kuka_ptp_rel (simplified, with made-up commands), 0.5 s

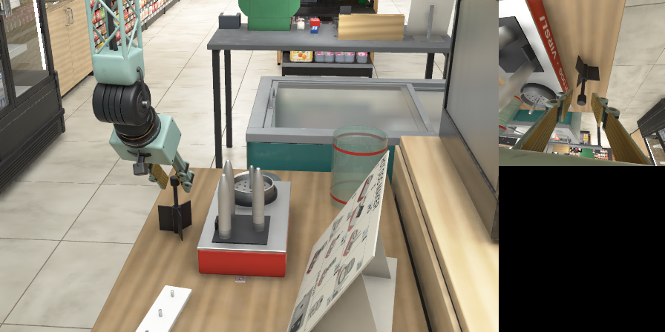R joints 63 39 141 -51 -39 0, 461 -479 141, 61 -13 -78, 21 98 0, 50. Torso joints 151. Camera -834 -767 774, 91 8 -41, 8 -100 -1

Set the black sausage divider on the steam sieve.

PTP_REL {A1 0.10, A2 0.05, A3 -0.12, A4 -0.27, A5 0.10, A6 0.16}
GRIP(0.0)
